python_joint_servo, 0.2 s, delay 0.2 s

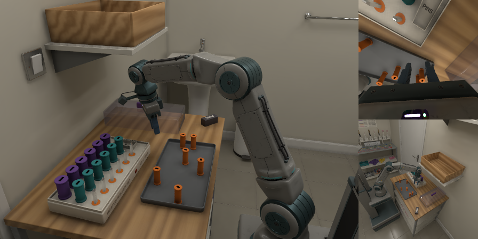R joints 31 25 6 81 -12 81 -54, 508 -264 939, -15 -10 -98, 52 -85 0, 34. Torso joints 335. Base. Camera 234 599 1450, 18 -87 -46, -98 -21 1
arm.servo_j([0.544, 0.431, 0.111, 1.410, -0.203, 1.408, -0.948])
arm.gripper.move(0.034)
torso.move(0.335)
base.move(0.000, 0.000, 0.000)

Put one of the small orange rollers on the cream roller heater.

arm.servo_j([0.715, 0.323, 0.039, 1.617, -0.058, 1.233, -0.934])
